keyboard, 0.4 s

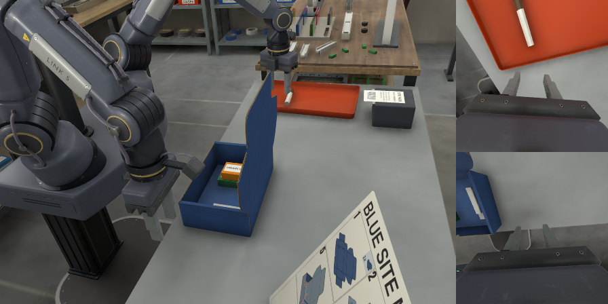R -163 476 476, 0 100 0, -30 0 -95, 44. L 117 522 1093, 0 100 0, 77 0 -64, 49. Base. Camera 618, -5 57 82, 100 9 0

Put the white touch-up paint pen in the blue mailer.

L> d35 f10 w77 q16 z3
